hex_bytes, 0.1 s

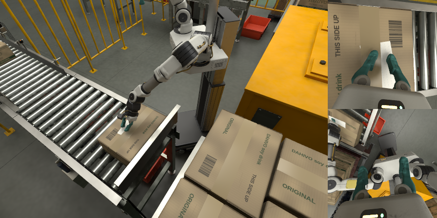R -125 313 935, 0 100 0, -19 0 98, 72. L -249 796 531, -44 81 -38, -66 0 75, 20. Camera 1836, -4 77 63, 100 5 0

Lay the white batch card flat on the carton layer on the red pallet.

8008008008008008000008957BE88F800800800B80
